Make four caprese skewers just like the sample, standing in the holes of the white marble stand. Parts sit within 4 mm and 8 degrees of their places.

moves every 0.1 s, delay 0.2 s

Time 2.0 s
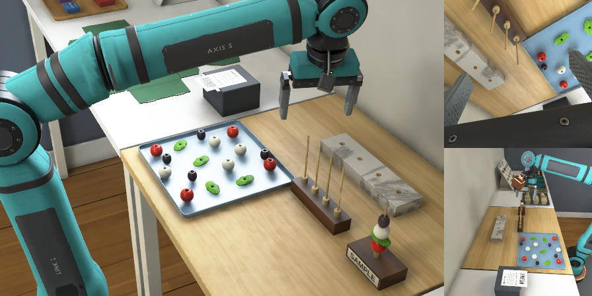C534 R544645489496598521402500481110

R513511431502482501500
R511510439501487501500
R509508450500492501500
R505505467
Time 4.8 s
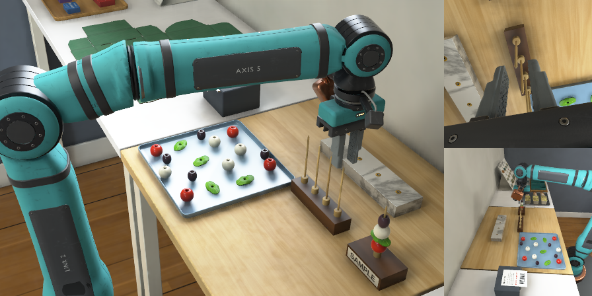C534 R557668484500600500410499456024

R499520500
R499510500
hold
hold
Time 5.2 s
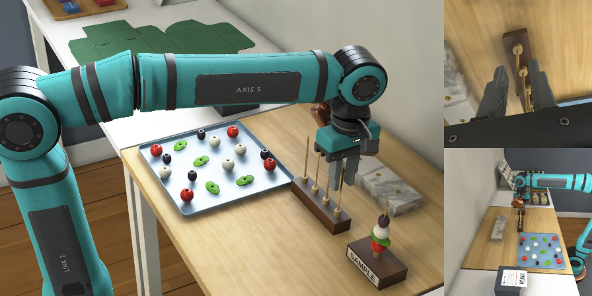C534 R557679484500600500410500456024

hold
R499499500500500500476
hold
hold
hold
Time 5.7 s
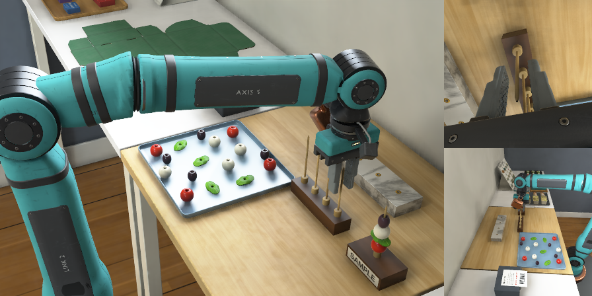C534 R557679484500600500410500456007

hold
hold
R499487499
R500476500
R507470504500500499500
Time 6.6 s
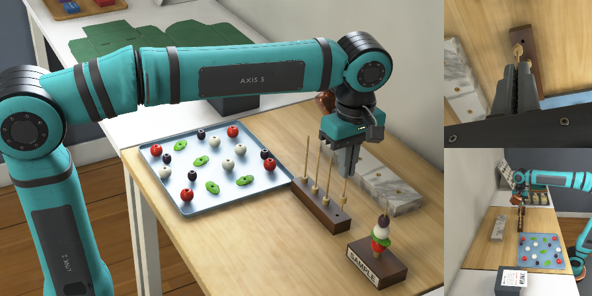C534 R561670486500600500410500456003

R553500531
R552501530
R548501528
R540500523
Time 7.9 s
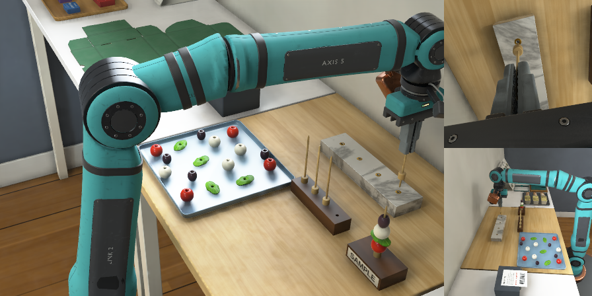C534 R591671502500600500410500456003

R499510500
R499512500
R499514500
R499515500
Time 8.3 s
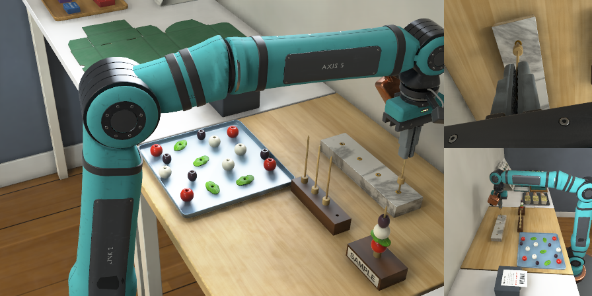C534 R591674502500600500410500456003

R499512500
hold
hold
hold
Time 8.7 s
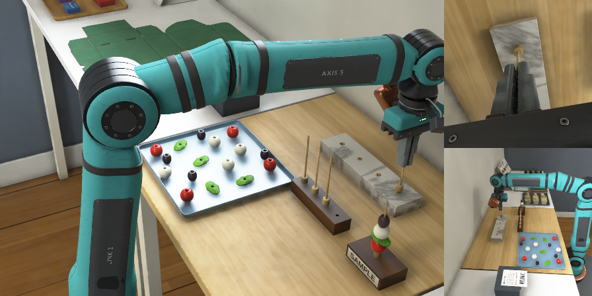C534 R591679502500600500410500456003

R499499500500500500519
hold
hold
hold
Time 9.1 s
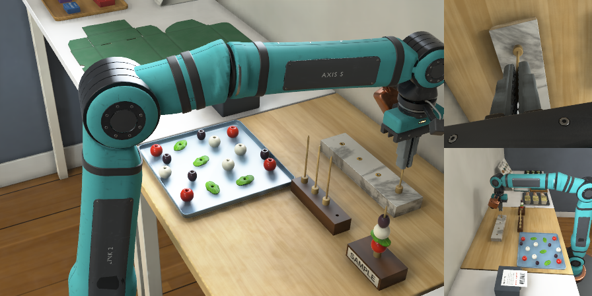C534 R592679502500600500410500456022

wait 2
R499483500
R499466500
R498448500500502500500
R496443500499505500500
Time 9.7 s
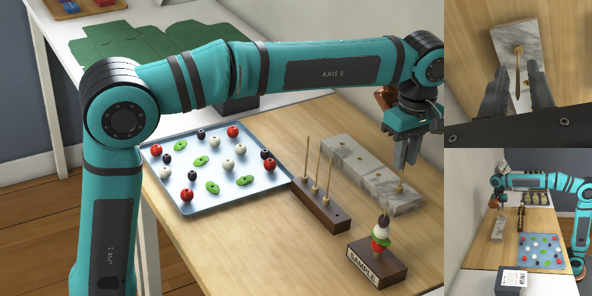C534 R592675502500600500410500456022

R486449500498507499500
R473460500497509499500
R454475500497511498500
R440488499496514499500
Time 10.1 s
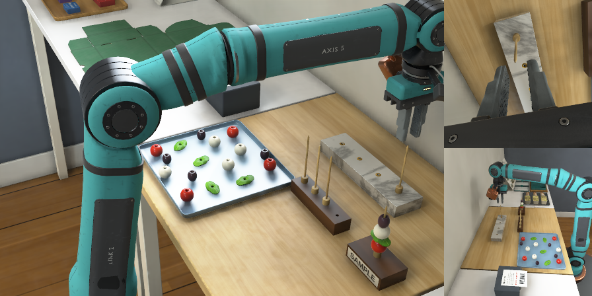C534 R588659502501600498408500462022

R432499499496517499500
R429506500495518499521
R430512500495520499500
R430515500494520499500
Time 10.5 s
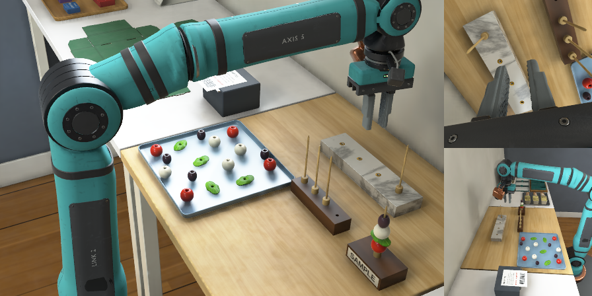C534 R568657503502600493402500479022

R430517499494521500500
R431519499494521500500
R432520499494521501500
R432522499494521501500
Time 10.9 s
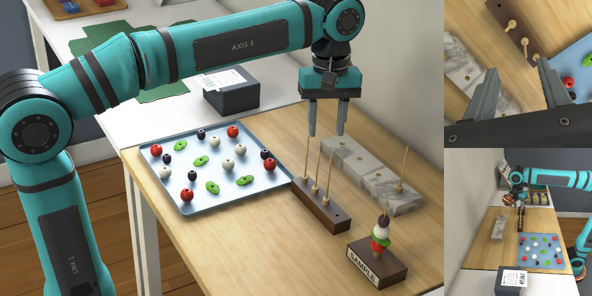C534 R545662503500599486400500502043

R433524500495521501500
R433525499495521501500
R434526500495520502500
R435527499495519502500
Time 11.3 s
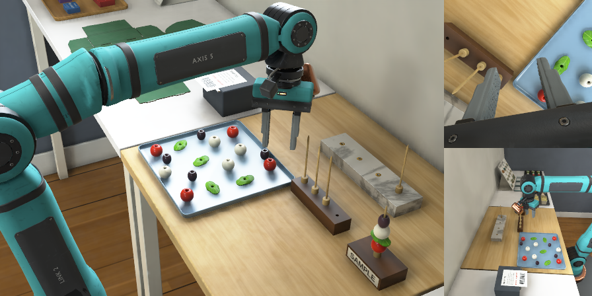C534 R523670504495598480404501526043

R435529500496517503500
R436530499497516503500
R438531500497514503500
R442531500498512502500
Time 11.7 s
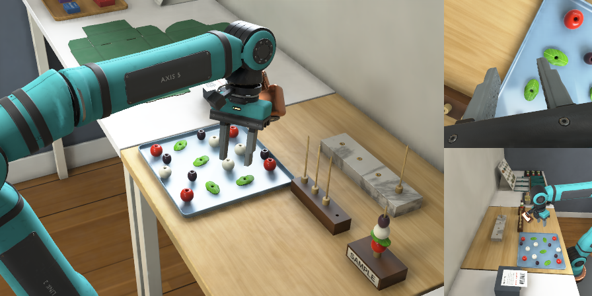C534 R502680504489596476411501545043

R451527500499508502500
R463521500
R478512500
hold
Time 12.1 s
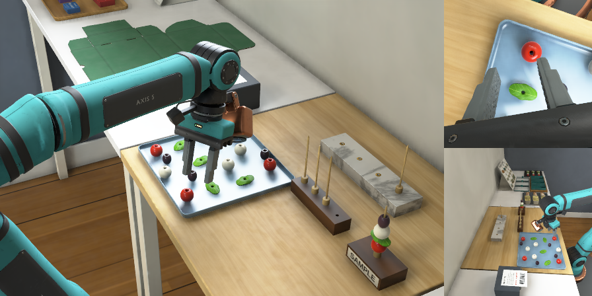C534 R485690504485596475416501555043

hold
R499499500500500500500
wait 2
R500511501
R500521501500500500497
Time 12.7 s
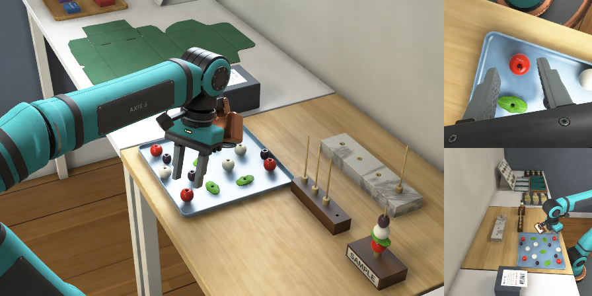C534 R482691504484596476417500555043

R500529501
R500527501
R500518500500500500497
hold
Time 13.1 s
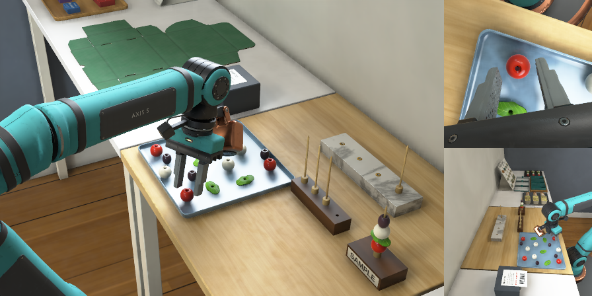C534 R482699505484596475417500555040

R499502500500500500497
hold
R499499500500500500497
hold
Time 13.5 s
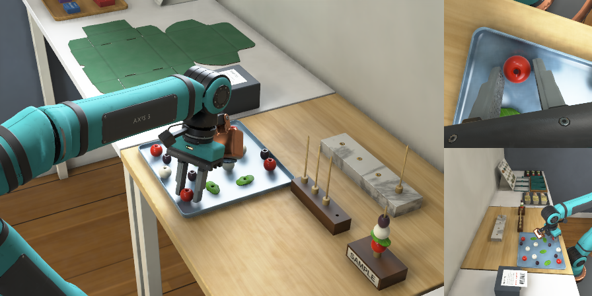C534 R482701505484596475417500555034

R500499499500500500497
hold
R499499500500500499497
R499499500
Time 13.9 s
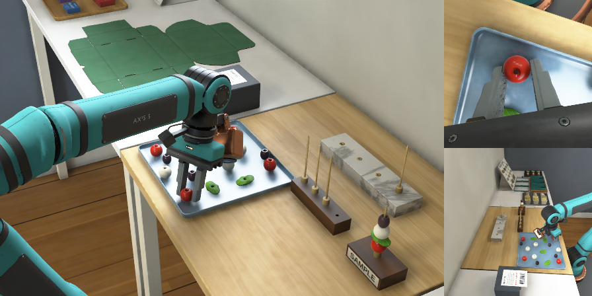C534 R482701505484596475417500555028

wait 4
R500500499
hold
hold
hold
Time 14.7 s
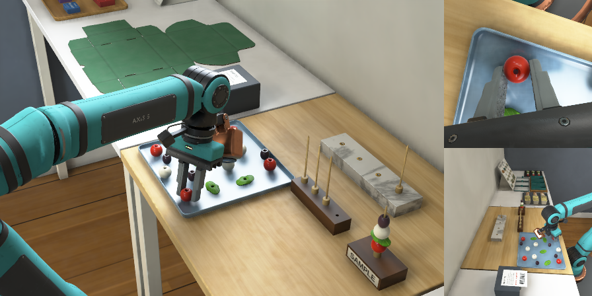C534 R482701505484596475417501555027

R501484500500499500500
R505468500500497500500
R518452501500493500500
R533448501500489500500
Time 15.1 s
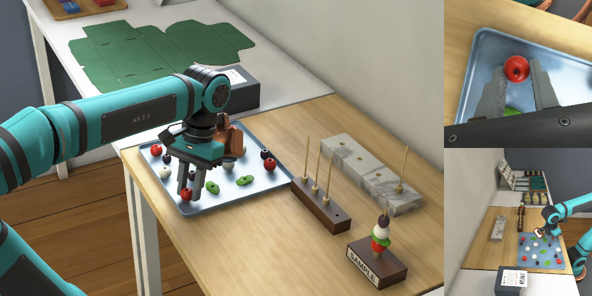C534 R483698505485596475416501554027

R547451502500485500500
R557456502500483500500
R562462502500481500500
R566465502499479500500
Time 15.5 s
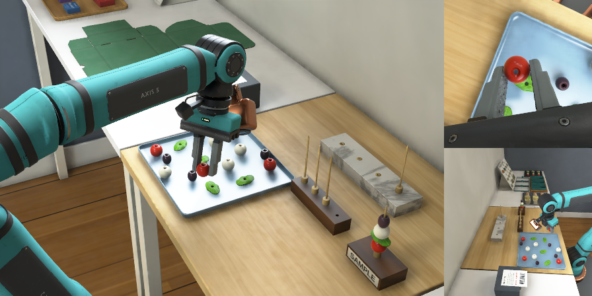C534 R496681505488596474409500542027

R568469502499478500500
R569472502499477500500
R570475501499476499500
R570477501500476499500
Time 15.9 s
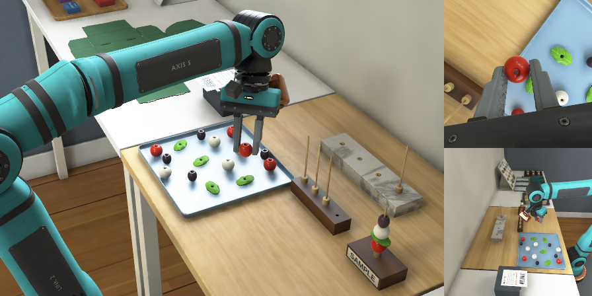C534 R518671505494596472402499519027

R571480501500476499500
R572482502500476499500
R573485502499477499500
R574487502499478499500
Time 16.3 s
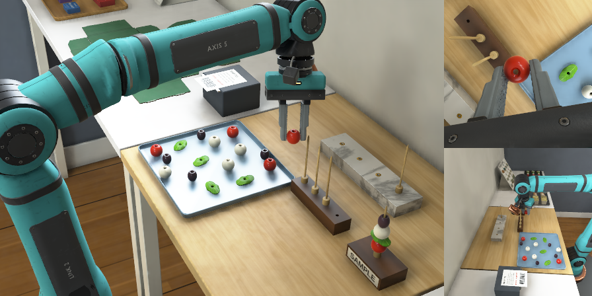C534 R541664506502596472400500492027

R574490502499480499500
R574494502500481499500
R572498502500483499500
R569501501500486499500
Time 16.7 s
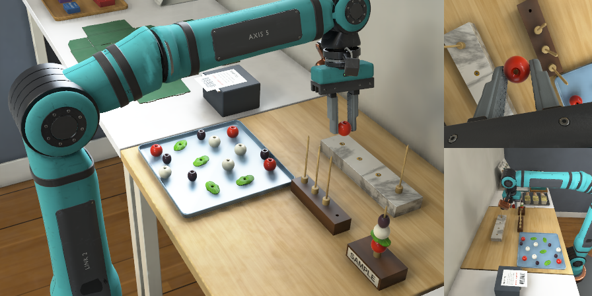C534 R566660506509596472405500468027

R558503501500490499500
R545504501
R526503501
R512501500
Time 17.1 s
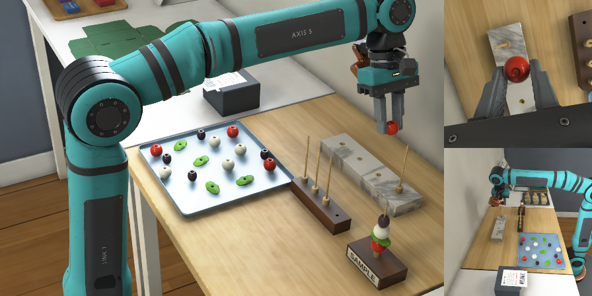C534 R586661506512596474410500456027

hold
hold
hold
R503502493
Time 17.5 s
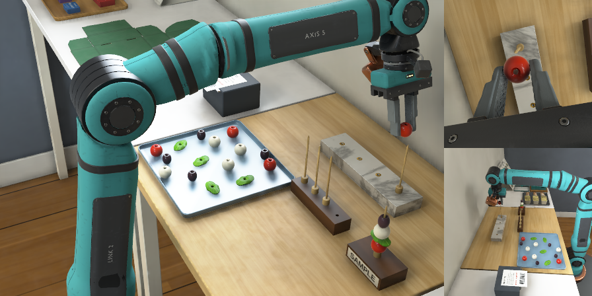C534 R589662506513596474410500456027

R506505487
R506509487
R503513492
R500518497
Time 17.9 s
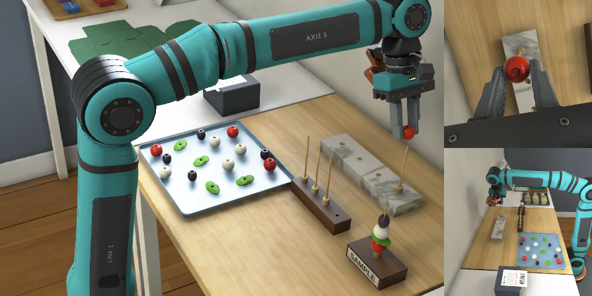C534 R591663503513596474410501456027

R499524499
R499532499
R499540500
R499544500
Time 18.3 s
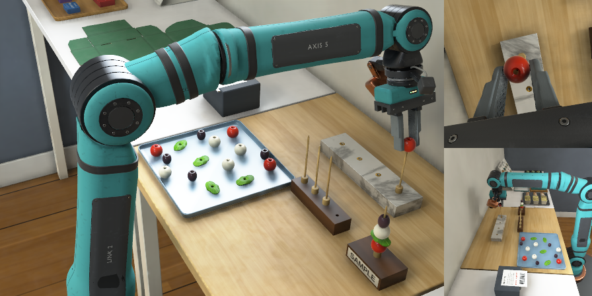C534 R591671503513596474410500456027

R499545500
R499540500500499500500
R499533500
R499520500
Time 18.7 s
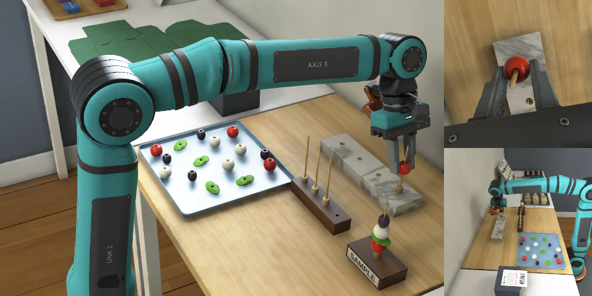C534 R591686503513596474410500456027

R499509500500500500500
hold
hold
R499499499500500500514
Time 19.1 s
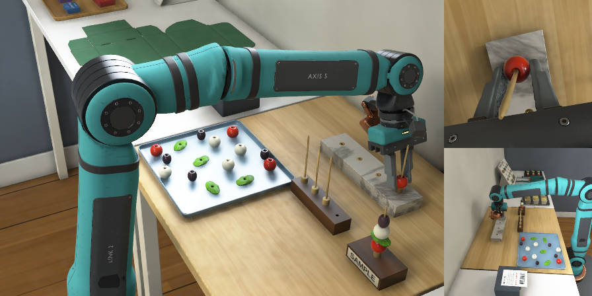C534 R591691503513596474410500455027

hold
hold
R499499500
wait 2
R499482500
R499464500
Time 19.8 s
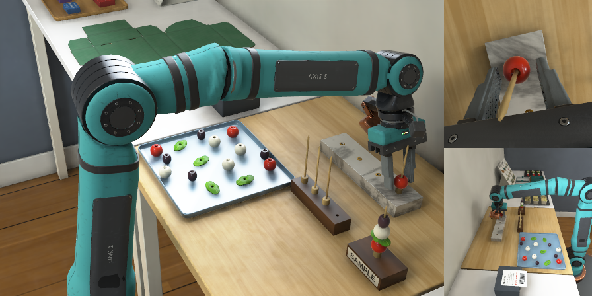C534 R591691503513596474410500455041

R499443500501502500500
R497434500502504501500
R489434500502507501500
R476439502503509501500
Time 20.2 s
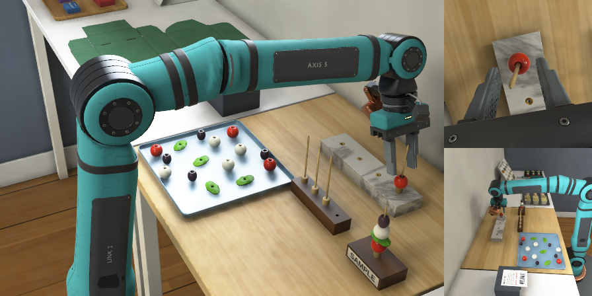C534 R591677503513596474410500457041

R458452504503512502500
R443464506504513502500
R433479507505514502500
R428490508506515502500
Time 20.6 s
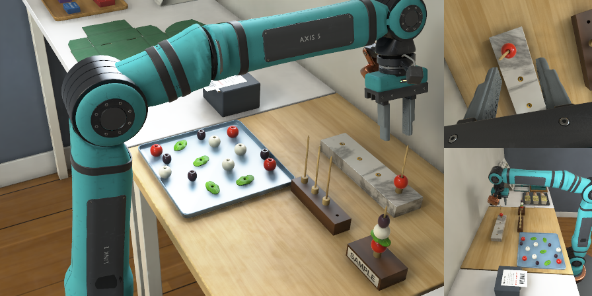C534 R581660504508597477405500468041

R427500508506516502500
R427506508507517502500
R428513508507517501500
R428517507507517501500
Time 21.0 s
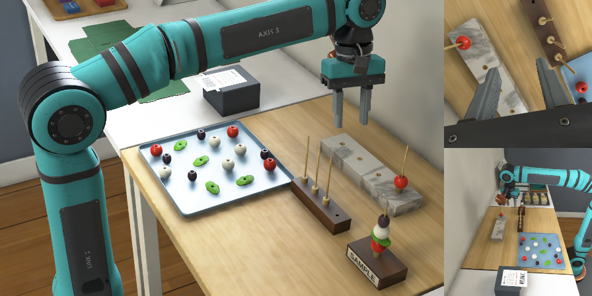C534 R557658507503598482401500485041

R429522507507517501500
R430525507507517501500
R432529507507516500500
R434532507507516500500
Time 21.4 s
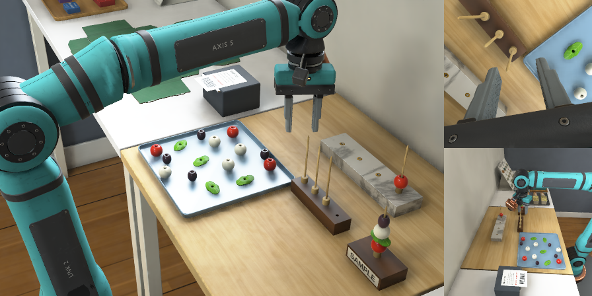C534 R534665510500599489400501504041

R436536507506514500500
R438539507506513500500
R441542506505511499500
R446543505504510499500
